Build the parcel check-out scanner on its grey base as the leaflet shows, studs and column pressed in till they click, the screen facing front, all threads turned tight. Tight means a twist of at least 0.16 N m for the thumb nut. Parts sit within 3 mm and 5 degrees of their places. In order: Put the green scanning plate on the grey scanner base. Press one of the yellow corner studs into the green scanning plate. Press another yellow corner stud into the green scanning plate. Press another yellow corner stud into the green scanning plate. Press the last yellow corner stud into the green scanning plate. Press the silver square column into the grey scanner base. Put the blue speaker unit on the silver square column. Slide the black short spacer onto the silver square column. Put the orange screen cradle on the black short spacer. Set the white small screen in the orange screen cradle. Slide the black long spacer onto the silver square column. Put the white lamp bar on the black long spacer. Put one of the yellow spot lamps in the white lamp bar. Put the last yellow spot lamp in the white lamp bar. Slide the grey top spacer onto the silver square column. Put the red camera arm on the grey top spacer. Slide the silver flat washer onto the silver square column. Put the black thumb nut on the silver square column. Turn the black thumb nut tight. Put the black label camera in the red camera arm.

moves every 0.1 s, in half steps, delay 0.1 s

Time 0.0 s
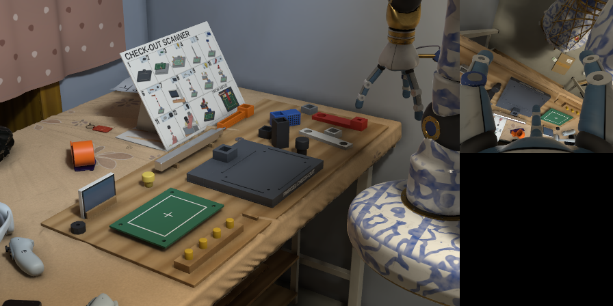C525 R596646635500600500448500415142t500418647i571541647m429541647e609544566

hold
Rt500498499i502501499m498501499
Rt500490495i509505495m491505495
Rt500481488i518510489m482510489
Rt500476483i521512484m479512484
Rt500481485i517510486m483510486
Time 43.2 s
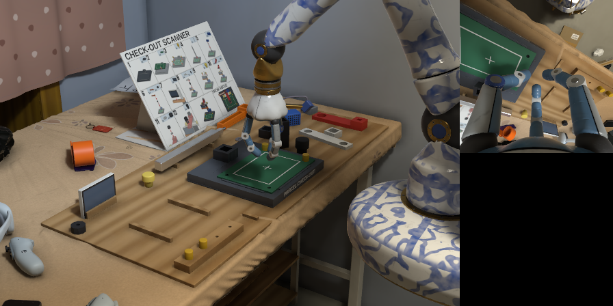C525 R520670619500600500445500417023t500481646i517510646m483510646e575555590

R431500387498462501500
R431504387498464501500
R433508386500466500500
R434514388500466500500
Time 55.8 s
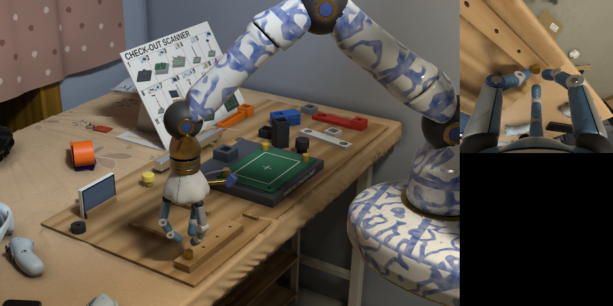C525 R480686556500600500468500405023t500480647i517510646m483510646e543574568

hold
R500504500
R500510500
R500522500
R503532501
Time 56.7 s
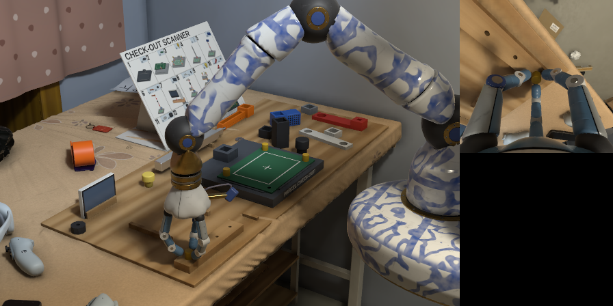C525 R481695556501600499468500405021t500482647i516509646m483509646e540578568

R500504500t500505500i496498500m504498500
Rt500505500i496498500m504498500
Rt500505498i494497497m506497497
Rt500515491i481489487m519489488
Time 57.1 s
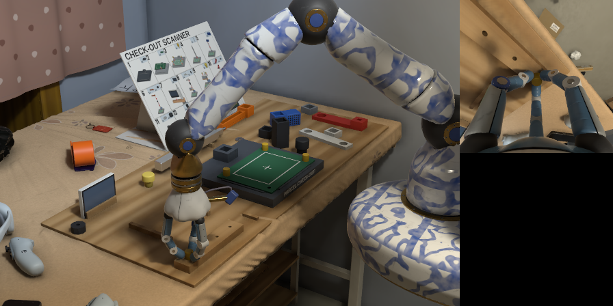C525 R481696556500600499468500405014t500486648i513508647m486508647e539579568

R500502500t500524484i471483476m530483476
Rt500526482i468481473m533481473
Ri469482474
hold
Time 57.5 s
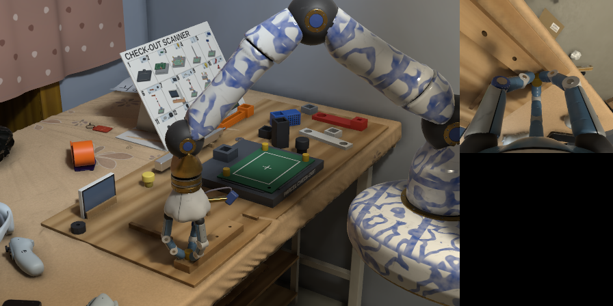C525 R481696556500600499468500405010t500488646i511507645m487508646e539579568

Rt500524484
R500496500m532481473
R500490500
R501474502500502500500
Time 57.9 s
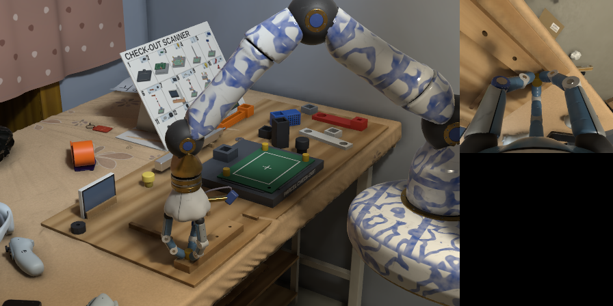C525 R481696556500600500468500405010t500489645i511507645m487508646e539579568

R504458507500504500500
R513442522500508500500
R524434541500514500500
R539438565500522500500
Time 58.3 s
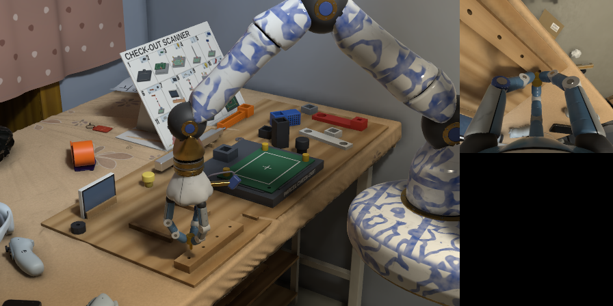C525 R482686559500600500464500407010t500489645i511507645m487508646e543573569

R550450584500528500500
R555466597499532498500
R560478606499536498500
R561488608499536498500
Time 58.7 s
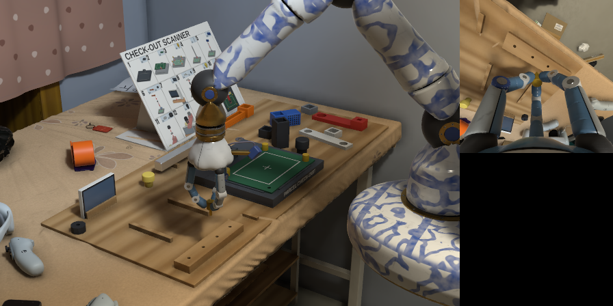C525 R493677577499600499445499417010t500489645i511507645m487508646e555563575

R563494607502536499500
R563500607502536499500
R562504609500536500500
R561510608499534498500
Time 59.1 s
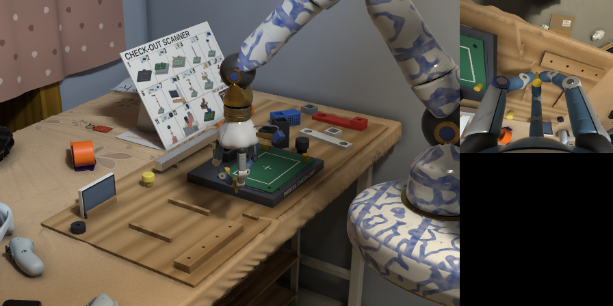C525 R507676599499600500425499434010t500489645i511507645m487508646e564559581

R563516607501532497500
R557524596502526499500
R552534588500522500500
R539540565500514500500
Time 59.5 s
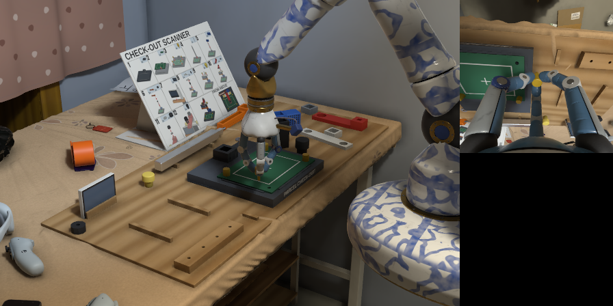C525 R519680620499600499412499452010t500489645i511507645m487508646e568559590

R523536540502508499500
R511524519
R504514507
hold
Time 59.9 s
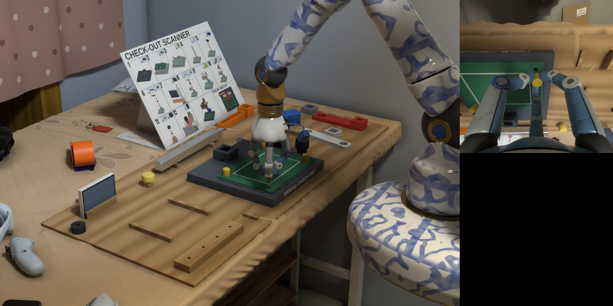C525 R524687628500600499410499456010t500489645i511507645m487508646e567562596

hold
R500500500
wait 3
R500502500
R502506499
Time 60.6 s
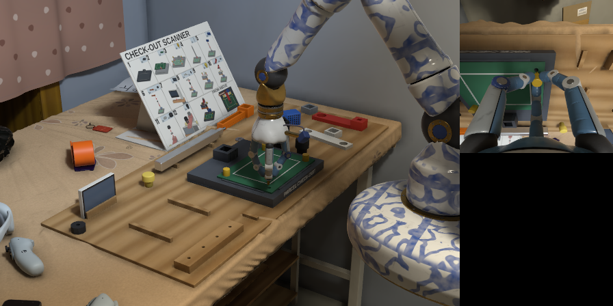C525 R524687628500600500410500456010t500489645i511507645m487508646e567563597

R502506499
R502504499
R500506500
R500508500
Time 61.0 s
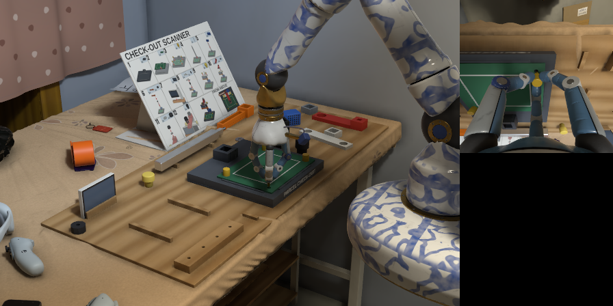C525 R524689628500600500410500456010t500489645i511507645m487508646e566563597

R500508500
R500506500
R498506501
R498506501
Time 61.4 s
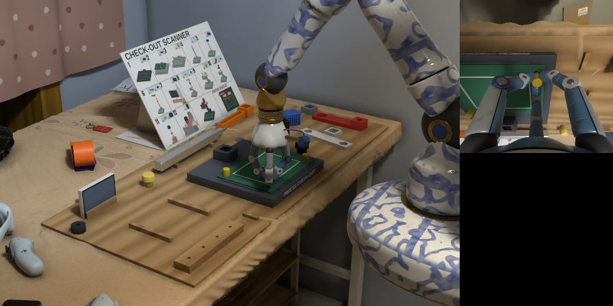C525 R524690628500600500410500456010t500489645i511507645m487508646e565564598

R500506500
R500506500
hold
R500502500
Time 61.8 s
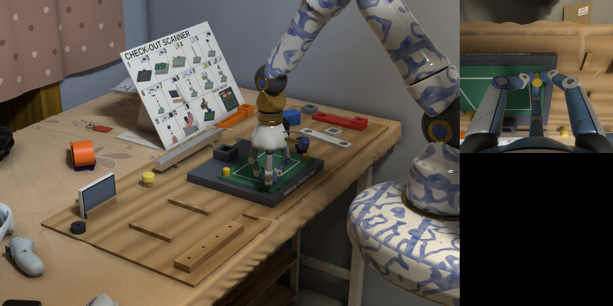C525 R524692628500600500410500456010t500489645i511507645m487508646e565565598

hold
hold
R500504500
R500510500
